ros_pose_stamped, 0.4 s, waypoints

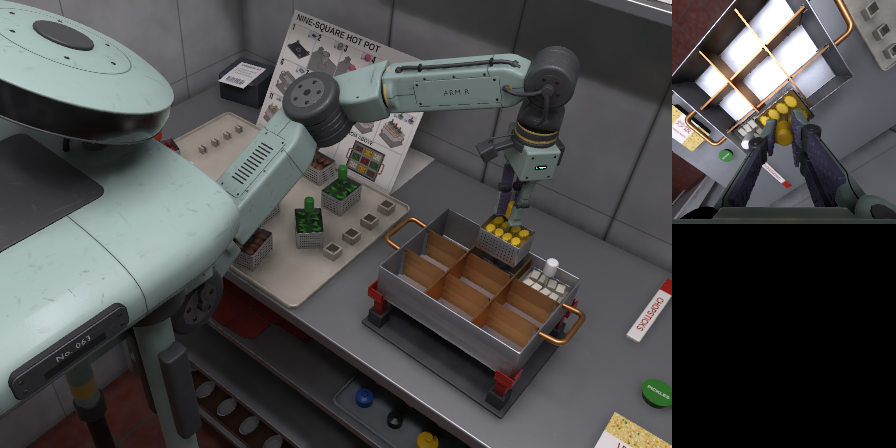R 674 -323 252, 0 1 -100, 67 74 0, 18. Base. Camera -165 -603 945, 59 45 -66, 64 -77 4
pose: {position: {x: 0.6739, y: -0.3229, z: 0.2519}, orientation: {x: -0.357, y: -0.934, z: -0.002, w: 0.002}}
gripper: {position: 0.0179}
base: {forward: 0.0000, left: 0.0000, turn_left: 0.000}

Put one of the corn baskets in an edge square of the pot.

pose: {position: {x: 0.6745, y: -0.3226, z: 0.2129}, orientation: {x: -0.356, y: -0.935, z: -0.002, w: 0.003}}
gripper: {position: 0.0101}
base: {forward: -0.0001, left: 0.0000, turn_left: 0.000}
